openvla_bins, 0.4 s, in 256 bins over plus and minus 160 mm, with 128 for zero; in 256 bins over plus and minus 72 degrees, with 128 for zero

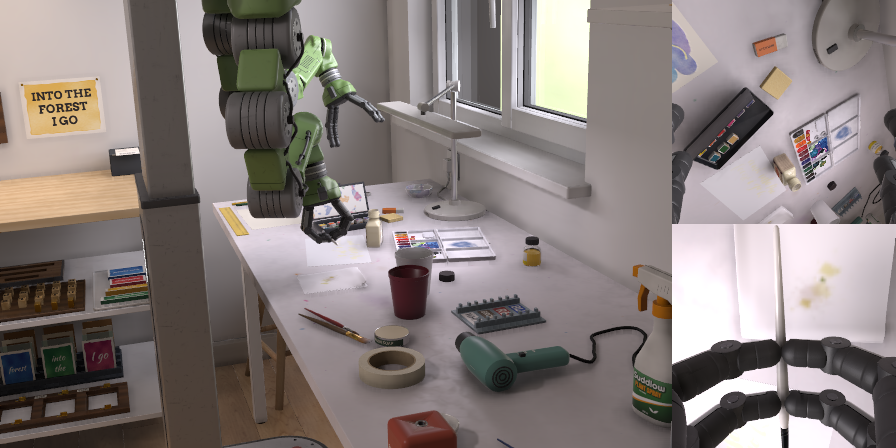R -12 39 1955, 24 95 18, -96 26 -13, 0, tips 19 -9 130, 18 7 130, -18 8 131, -18 -10 130. L 56 -261 2413, 44 90 -6, 82 -43 -38, 126, tips 18 74 147, 18 -74 147, -18 -74 147, -18 74 147. Base. Camera 649, -5 -96 -27

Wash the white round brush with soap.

174 117 59 104 117 112 0 128 128 128 128 128 128 128 128 128 128 128 128 128 128 128 128 128 128 255 128 128 128 128 128 128 128 128 128 128 128 128 128 128 128
